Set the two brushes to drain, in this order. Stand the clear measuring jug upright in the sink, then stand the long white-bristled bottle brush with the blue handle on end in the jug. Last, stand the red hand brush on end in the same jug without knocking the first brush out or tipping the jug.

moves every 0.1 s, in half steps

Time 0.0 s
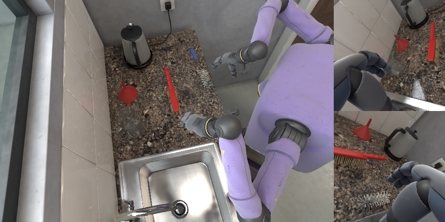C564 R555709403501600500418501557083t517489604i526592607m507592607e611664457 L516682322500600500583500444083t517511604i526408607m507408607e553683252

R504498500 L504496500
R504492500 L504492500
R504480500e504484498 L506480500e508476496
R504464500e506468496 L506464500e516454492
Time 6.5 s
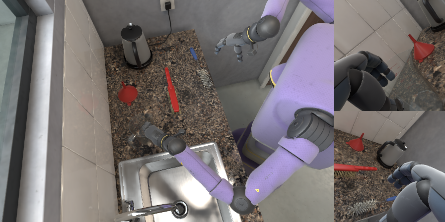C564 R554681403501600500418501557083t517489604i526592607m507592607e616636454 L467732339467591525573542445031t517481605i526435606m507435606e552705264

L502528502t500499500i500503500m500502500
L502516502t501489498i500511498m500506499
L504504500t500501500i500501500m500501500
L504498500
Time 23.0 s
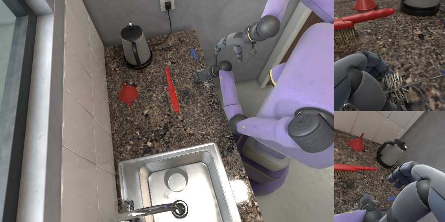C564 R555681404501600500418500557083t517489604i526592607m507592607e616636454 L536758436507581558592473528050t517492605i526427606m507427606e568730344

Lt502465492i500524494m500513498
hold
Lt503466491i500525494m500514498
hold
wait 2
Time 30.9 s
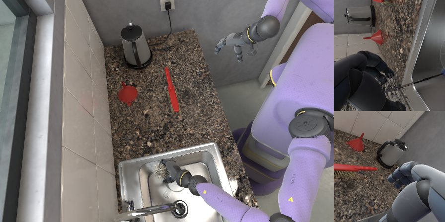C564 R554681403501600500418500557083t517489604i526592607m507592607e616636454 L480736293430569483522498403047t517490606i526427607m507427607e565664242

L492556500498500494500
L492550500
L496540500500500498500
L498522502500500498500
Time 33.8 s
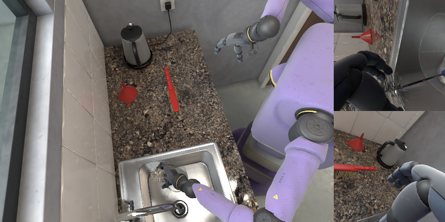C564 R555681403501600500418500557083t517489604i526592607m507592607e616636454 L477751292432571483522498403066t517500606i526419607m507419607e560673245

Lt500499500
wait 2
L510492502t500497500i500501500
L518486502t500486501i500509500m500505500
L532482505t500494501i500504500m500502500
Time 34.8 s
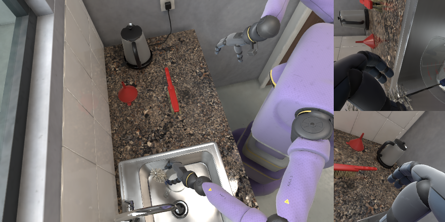C564 R555681403501600500418500557083t517489604i526592607m507592607e616636454 L488746294432571482523497403053t517493606i526424607m507424607e567668241

L524486503
Lt500502500
L506496502
hold
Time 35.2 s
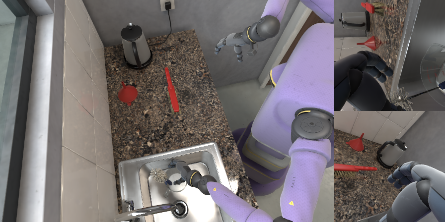C564 R554681403501600500418501557083t517489604i526592607m507592607e616636454 L491744294432571482522498403059t517497606i526422607m507422607e569667240

hold
hold
L500496504
L496494512502500500500
L491492526506498500500
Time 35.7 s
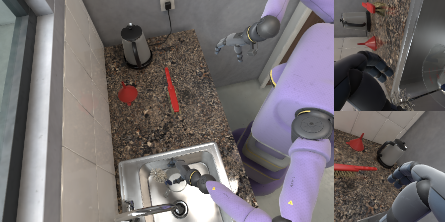C564 R555681403501600500418500557083t517489604i526592607m507592607e616636454 L490744296432572483523499403060t517497606i526422607m507422607e568667240

L485490540508496500500
L481488556510494500500
L478488572514494498500
L478484586520494496500
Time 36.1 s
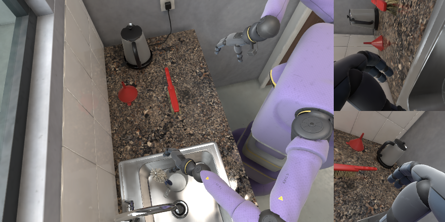C564 R554681403501600500418500557083t517489604i526592607m507592607e616636454 L485742309434574487527507404060t517497606i526422607m507422607e562670244

L480484596524492497500
L484484608528488495500
L487482618532488491500e447536551
L495482626536486489500e453548551
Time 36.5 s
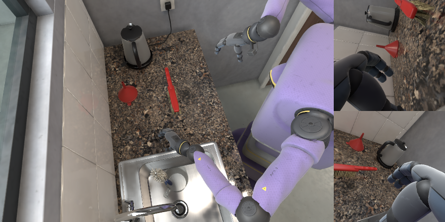C564 R555681403501600500418501557083t517489604i526592607m507592607e616636454 L482739333439579499535526410060t517497606i526422607m507422607e551676253

L505484628540482485500e459560555
L511480628544480481500e463564561
L515480624547478475500e471568561
L519480616551476471500e478572566
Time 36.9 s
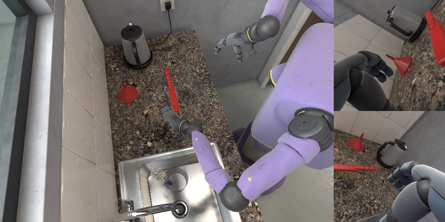C564 R555681403501600500418500557083t517489604i526592607m507592607e616636454 L484736361451585518554546430060t517497606i526422607m507422607e543689266

L524482607551474469500e489574564
L526484593551472467500e497576564
L524486581549470463500e507576562
L522490567547468459500e515574558
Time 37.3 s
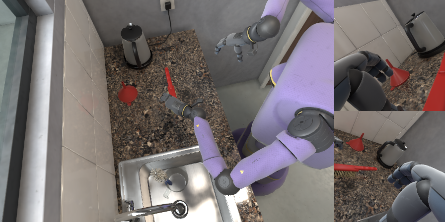C564 R555681403501600500418500557083t517489604i526592607m507592607e616636454 L489734380468585542579548463060t517497606i526422607m507422607e542705279

L521494552545468459500e521570556
L517500540541468461500e525566551
L513502530537470461500e529558547
L514506520533472463500e531552543
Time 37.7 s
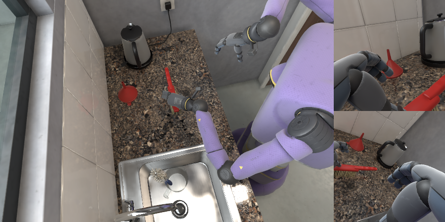C564 R554681403501600500418500557083t517489604i526592607m507592607e616636454 L492734389481577560596527495060t517497606i526422607m507422607e547719289

L512508512529472467500e531544537
L510512508525476471500e527536531
L508510504519480474500e523528527
L508510502512484480500e520522520
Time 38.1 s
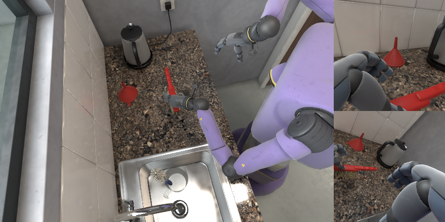C564 R555681403501600500418500557083t517489604i526592607m507592607e616636454 L493737390486570570599505515060t517497606i526422607m507422607e553727295

L506506500510488486500e514516514
hold
L504498500
L504496502500500500500
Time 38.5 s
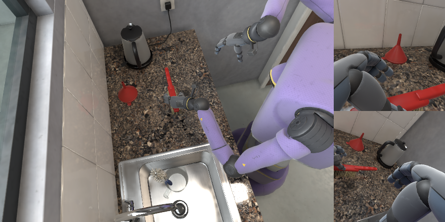C564 R555681403501600500418501557083t517489604i526592607m507592607e616636454 L494738390486568572598500519060t517497606i526422607m507422607e555729297

hold
L502496500
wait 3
L502496498
hold
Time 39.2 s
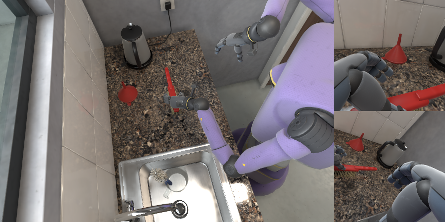C564 R555681403501600500418500557083t517489604i526592607m507592607e616636454 L494738390487568572598500519060t517497606i526422607m507422607e555729297

hold
L502500502t500499500i500501500m500501500
L502508504t500496500i500502500
L502518506t500489500i500507499m500503499
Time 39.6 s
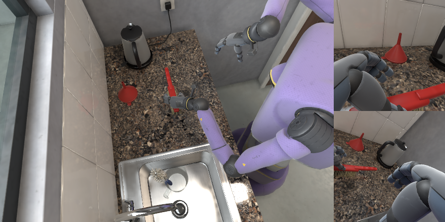C564 R555681403501600500418500557083t517489604i526592607m507592607e616636454 L494739391487568572598500519056t517495606i526423607m507423607e555729297

L500534512t500496500i500503499m500502499
L500546518t500502500i500499500m500499500
L499546522500498500500t500505500i500498500m500498500
L500538520
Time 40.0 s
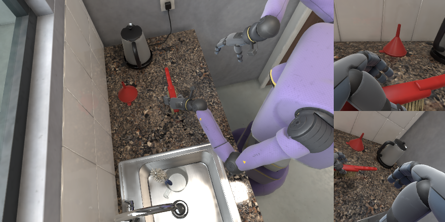C564 R555681403501600500418500557083t517489604i526592607m507592607e616636454 L493749394486568572598499519055t517494606i526424606m507424606e558732301

L500526514
L502514508
L502504504
L502500502
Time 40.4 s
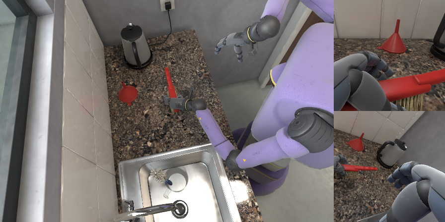C564 R555681403501600500418500557083t517489604i526592607m507592607e616636454 L492752396486568572598500520056t517495606i526424606m507424606e559733304

hold
hold
Lt500495500i500505500m500505500
hold
Li500505500m500505500
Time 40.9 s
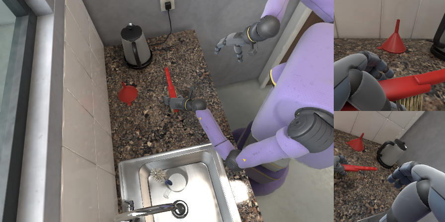C564 R555681403501600500418500557083t517489604i526592607m507592607e616636454 L492752396486568572598500520049t517492606i526427606m507427606e559733304

Lt500496500i500505500m500505500
Lt500496500i500505500m500505500
Lt500496500i500505500m500505500
Lt500496500i500505500m500505500
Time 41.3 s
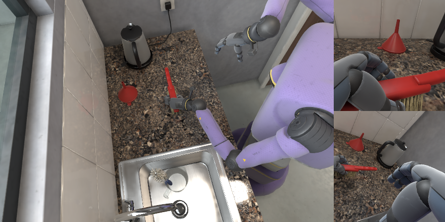C564 R555681403501600500418500557083t517489604i526592607m507592607e616636454 L492752396486568572598500520039t517488606i526433606m507433606e559733304

Lt500496500i500505500m500505500
Lt500496500i500505500m500505500
Lt500501500i500499500m500505500
Lm500505500
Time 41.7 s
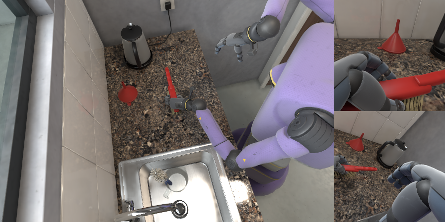C564 R555681403501600500418500557083t517489604i526592607m507592607e616636454 L492752396486568572598500520034t517487606i526437607m507437607e559733304

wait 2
Lm500505500
hold
Lt500498500i500501500m500501500
Lt501486498i500508498m500504499
